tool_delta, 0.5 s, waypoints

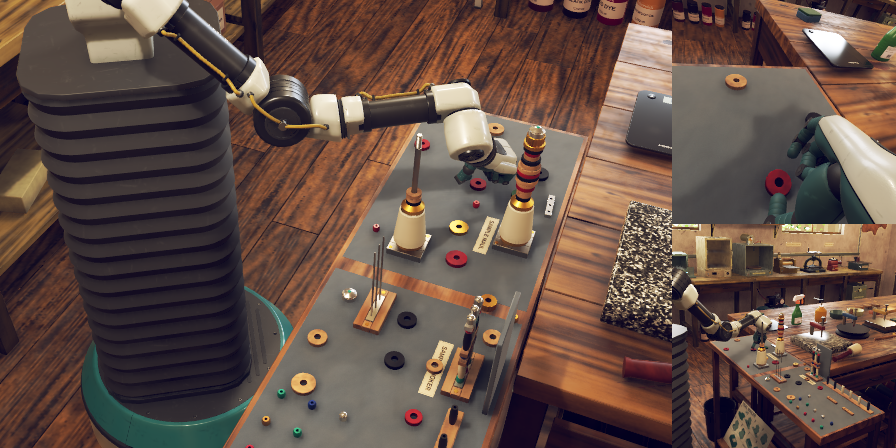R 286 1010 1245, -15 95 29, 88 0 47, 25, tips 16 19 106, 16 75 108, 7 43 74, -10 40 66, -21 39 59. Base. Camera 1895, 1 67 74, 100 -1 0

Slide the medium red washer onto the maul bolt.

R492500525500500500501t500500500i499500500m500500500l500500500 B500500500
